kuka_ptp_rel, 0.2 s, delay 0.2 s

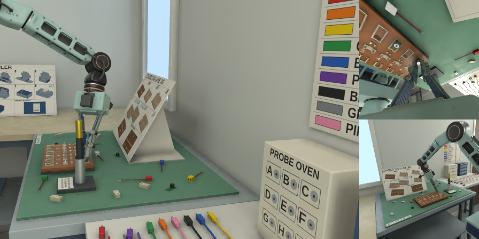R joints -37 30 -24 94 -6 74 135, 463 69 63, -19 -35 -92, 88 -48 0, 10. Torso joints 256. Base. Camera 396 -974 374, 33 92 -20, 94 -33 3

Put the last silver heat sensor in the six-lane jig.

PTP_REL {A1 -0.01, A2 0.11, A3 0.02, A4 0.01, A5 0.04, A6 -0.09, A7 0.04}
GRIP(0.9)
